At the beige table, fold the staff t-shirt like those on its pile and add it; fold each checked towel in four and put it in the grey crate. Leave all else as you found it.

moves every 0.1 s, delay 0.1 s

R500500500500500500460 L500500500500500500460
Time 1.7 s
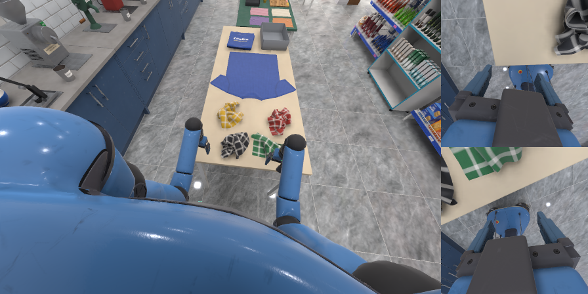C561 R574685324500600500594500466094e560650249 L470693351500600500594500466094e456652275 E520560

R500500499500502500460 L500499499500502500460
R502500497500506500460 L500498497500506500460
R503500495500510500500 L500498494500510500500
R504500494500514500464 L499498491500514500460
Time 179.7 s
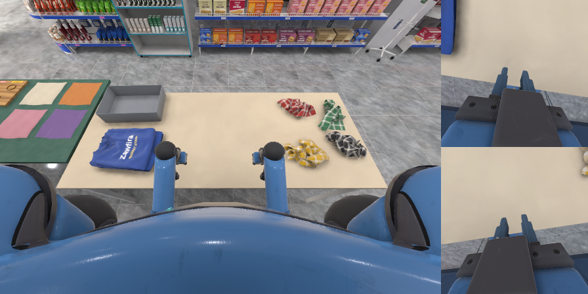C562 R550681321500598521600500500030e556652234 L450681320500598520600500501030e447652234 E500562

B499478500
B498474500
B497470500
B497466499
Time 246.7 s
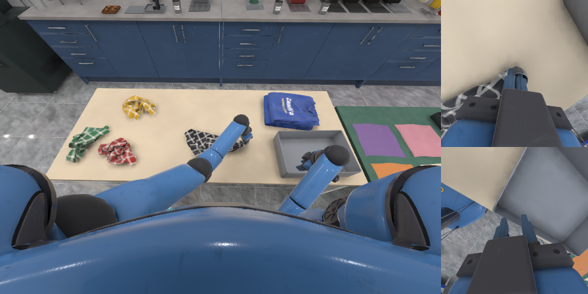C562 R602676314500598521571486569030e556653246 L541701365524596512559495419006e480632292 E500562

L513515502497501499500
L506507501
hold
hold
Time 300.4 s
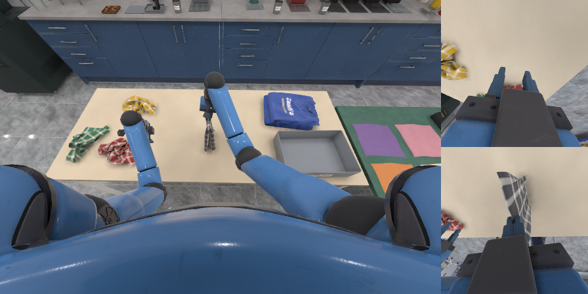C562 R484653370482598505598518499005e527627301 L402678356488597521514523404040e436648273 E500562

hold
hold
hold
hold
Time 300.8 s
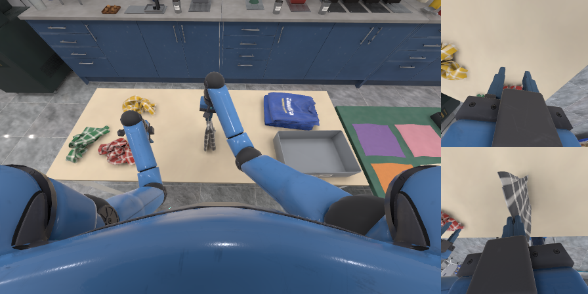C562 R484653370482598505598518499005e527627301 L402678356488597521514523404040e436648273 E500562

hold
hold
hold
hold
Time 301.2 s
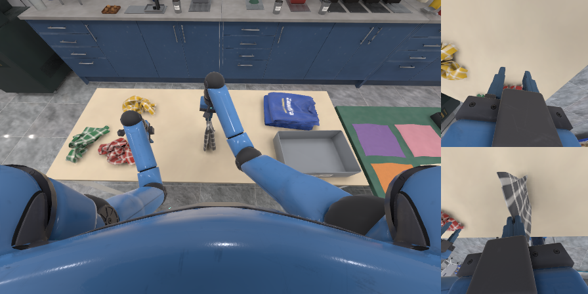C562 R484653370482598505598518499005e527627301 L402678356488597521514523404040e436648273 E500562

hold
R503500495501500503500
R507500489503500507500
R511502482504499511500
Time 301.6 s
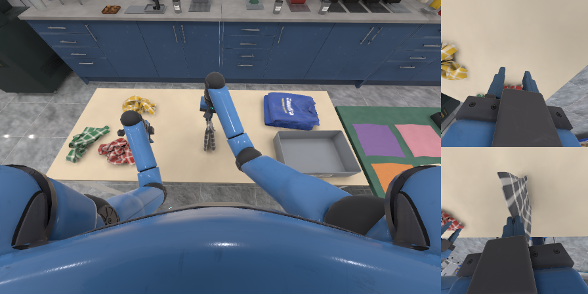C562 R485653370481598506598519499005e528628300 L402678356488597521514523404040e436648273 E500562

R514502478505499514500
R515502476505499516500
R516502475505499515500
R520507477505500508500
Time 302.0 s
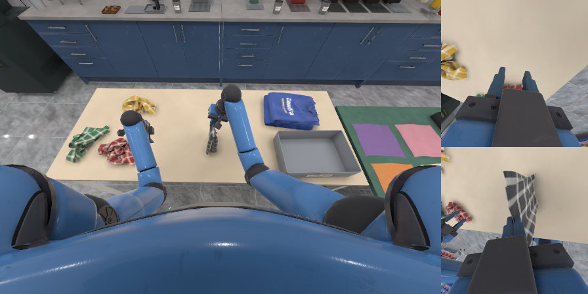C562 R490654361461591513592539502005e538640288 L402678356488597521514523404040e436648273 E500562

R525512480504501501500
R528514481503501498500
R529515481503501497500
R531515483502501496500
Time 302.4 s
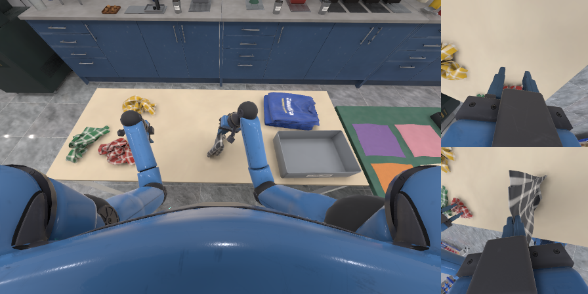C562 R501659351456588519590544504005e546648274 L402678356488597521514523404040e436648273 E500562

R532515485501500495500
R534515490500500494500
R536515494499501493500
R536515495498501492500
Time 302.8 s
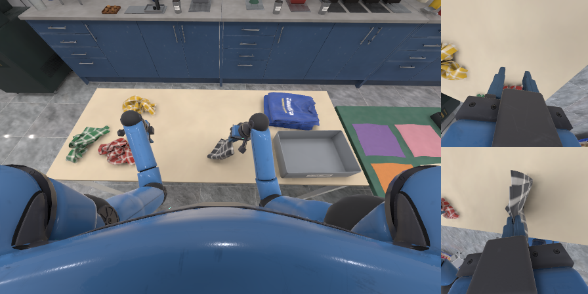C562 R515666345463590522593537504005e551651263 L402678356488597521514523404040e436648273 E500562

R537514495498501492500
R537513495499500492500
R538510496499500492500
R539507497499501491500
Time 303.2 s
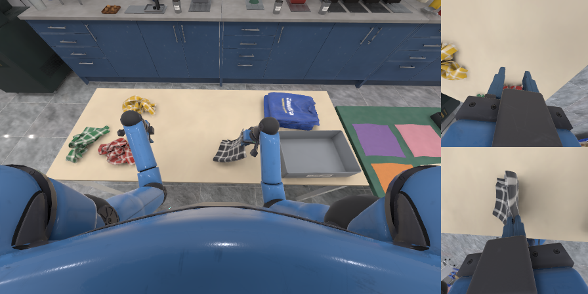C562 R532672343474594520596526503005e553652259 L402678356488597521514523404040e436648273 E500562

R540503499500501491500
R540501500501501491500
R540501499500501491500
R540501499500501490500
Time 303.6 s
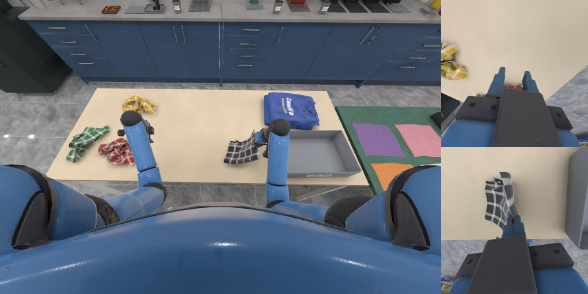C562 R550674342486597520599514502005e555652258 L402678356488597521514523404040e436648273 E500562

R540501499500501490500
R540500499500501491500
R540499500499501492500
R540499500497501493500
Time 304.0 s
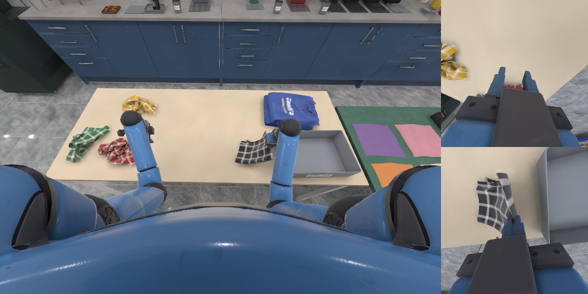C562 R568675342500598520600500500005e557652259 L402678356488597521514523404040e436648273 E500562

R539499499496501493500
R539499500497501493500
R540499500497501493500
R540498500497501493500
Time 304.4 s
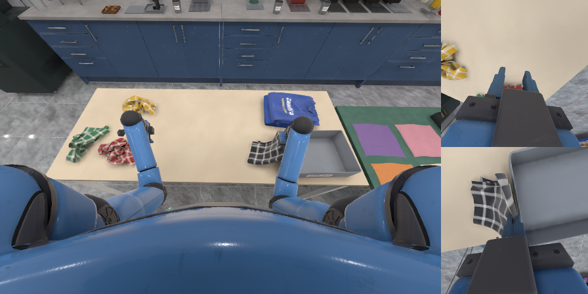C562 R586674342510598515600490499005e560651263 L402678356488597521514523404040e436648273 E500562

R538498499497501493500
R531498499498500495500
R522498500498500496500
R511499500
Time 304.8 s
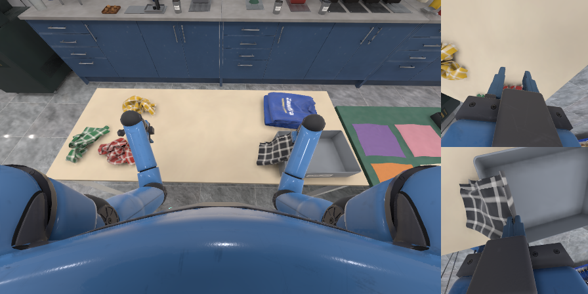C562 R602674342518598511598482499005e564649267 L402678356488597521514523404040e436648273 E500562

hold
hold
R500499500
hold
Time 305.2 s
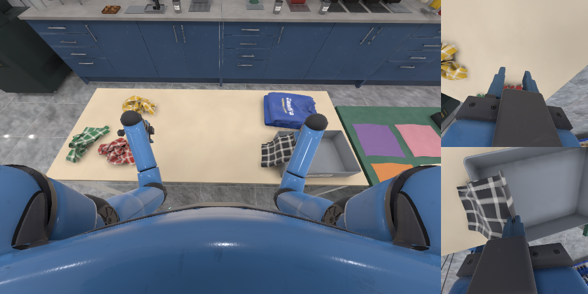C562 R605674342520597510598479499005e565649268 L402678356488597521514523404040e436648273 E500562

hold
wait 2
R506502500
R512506500499500501500
R519510500498500502500
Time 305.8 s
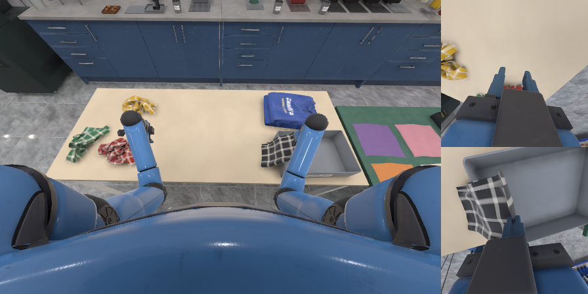C562 R606674342520597510598480499005e565649269 L402678356488597521514523404040e436648273 E500562

R526512500497500502500
R528513500497499502500
R528513500498499502500
R527514500498500502500
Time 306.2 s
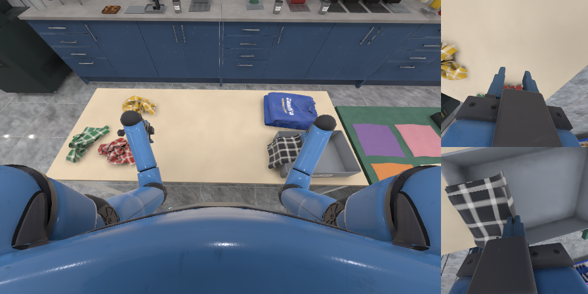C562 R616679342517598506599483501005e570647272 L402678356488597521514523404040e436648273 E500562

R526514500498500502500
R525515499498500502500
R525517500498500501500
R525518500498500501500
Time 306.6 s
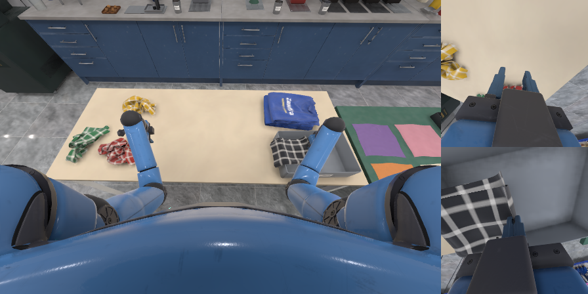C562 R628686342513599502599487501005e576644276 L402678356488597521514523404040e436648273 E500562

R525517500499500501500
R525517500
R525517500499500500500
R525516500
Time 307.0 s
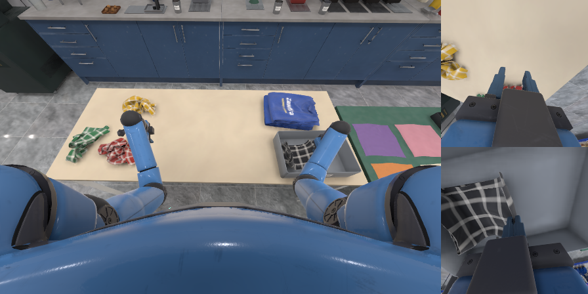C562 R639695342511599500599489502005e583641280 L402678356488597521514523404040e436648273 E500562

R526515501500500499500
R527515500501500498500
R527515500
R528513500500500498500
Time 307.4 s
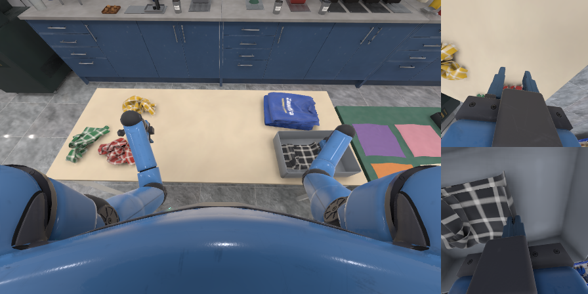C562 R651702342511599500599489501005e590636284 L402678356488597521514523404040e436648273 E500562

R528510500
R523507500
R516504500500500499500
R508502500
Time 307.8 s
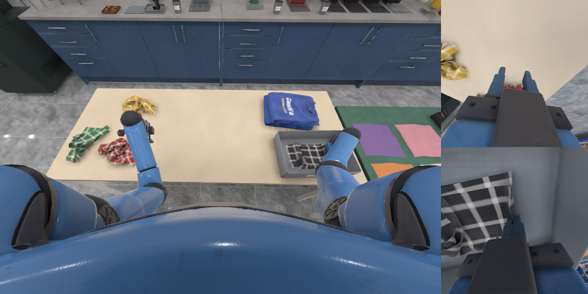C562 R663707342513599499599487501005e600627289 L402678356488597521514523404040e436648273 E500562

hold
hold
hold
hold
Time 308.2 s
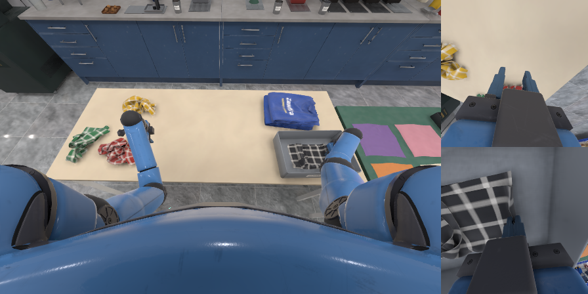C562 R665708342514599499599486501005e602625290 L402678356488597521514523404040e436648273 E500562

hold
R497492500
R492484500
R486476500
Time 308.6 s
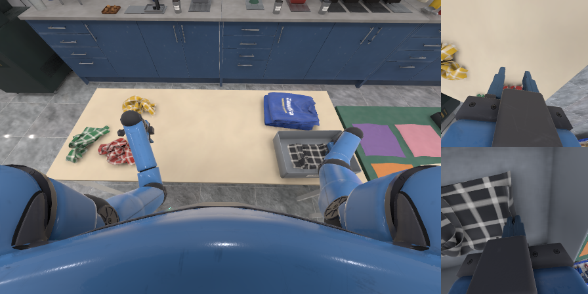C562 R664705342514599499599486501005e601626289 L402678356488597521514523404040e435648273 E500562

R483469500
R482466500
R481466500500500500500
R478469500501499498500
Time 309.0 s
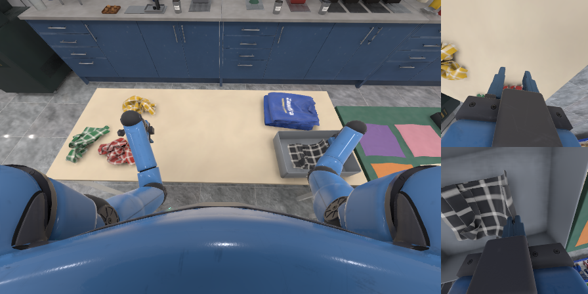C562 R656692343514599500599486501005e594633285 L402678356488597521514523404040e436648273 E500562

R475472501501499495500
R473474501502500494500
R473474501502500494500
R473473500502500494500
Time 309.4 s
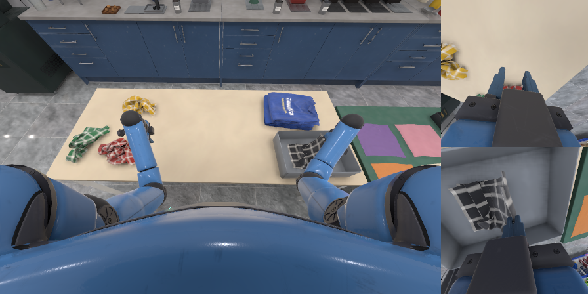C562 R645679343521598503598479501005e585639281 L402678356488597521514523404040e436648273 E500562

R473473500502500494500
R473475501502500494500
R472477501502500493500
R470480501502500490500
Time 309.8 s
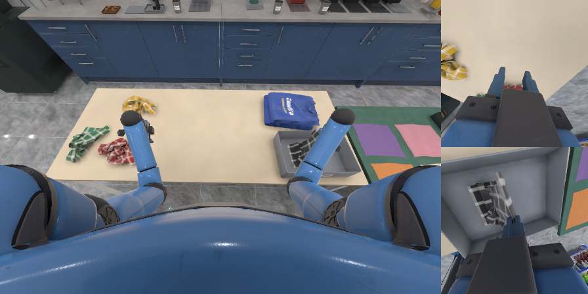C562 R633667343531595506595469500005e576644278 L402678356488597521514523404040e436648273 E500562

R468483501503500488500
R467484501503500487500
R467485500503500486500
R468485500503500487500
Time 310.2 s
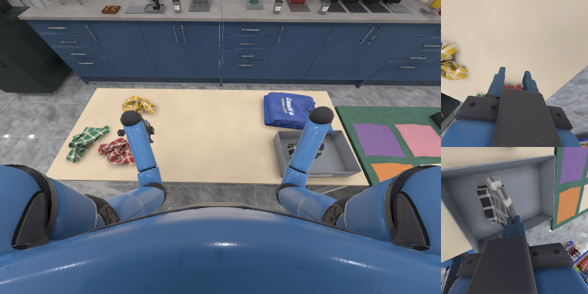C562 R619660343548587510588452499005e567647273 L402678356488597521514523404040e436648273 E500562

R469485501503499487500
R475487501503499489500
R482491500502500493500
R491496500
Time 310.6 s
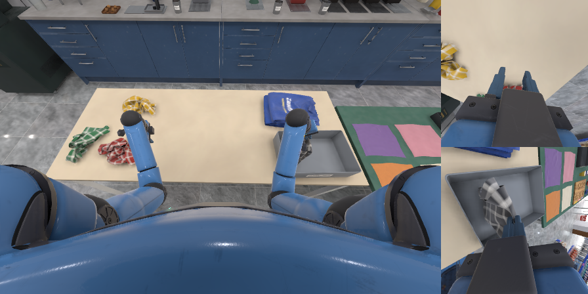C562 R606654343563576515578437497005e559650267 L402678356488597521514523404040e436648273 E500562

R498499500500500499500
hold
hold
hold
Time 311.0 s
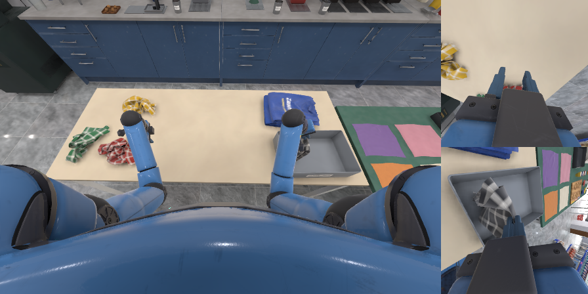C562 R605653343564575515577436497005e557650267 L402678356488597521514523404040e436648273 E500562

hold
hold
hold
hold
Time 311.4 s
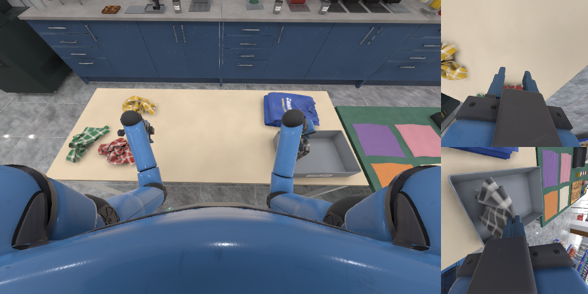C562 R605653343564575515577436497005e558650267 L402678356488597521514523404040e436648273 E500562

hold
hold
hold
hold
